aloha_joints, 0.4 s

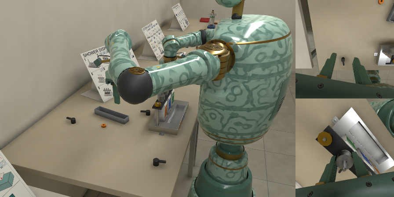R joints 76 33 -82 118 -145 117 150, 378 -107 155, 0 0 -100, -96 28 0, 35. L joints 99 78 -85 128 136 -119 -89, 350 338 270, 0 0 -100, 1 -100 0, 39. Torso joints 376. Base. Camera -217 1070 730, 47 -76 -45, -85 -52 0
[1.731, 1.360, -1.489, 2.237, 2.376, -2.070, -1.549, 0.36, 1.318, 0.582, -1.432, 2.064, -2.535, 2.038, 2.624, 0.32, 0.376, 0.000, 0.000, 0.000]

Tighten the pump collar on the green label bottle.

[1.730, 1.360, -1.489, 2.237, 2.376, -2.069, -1.549, 0.36, 1.350, 0.591, -1.464, 2.069, -2.498, 1.993, 2.445, 0.45, 0.376, 0.000, 0.000, 0.000]
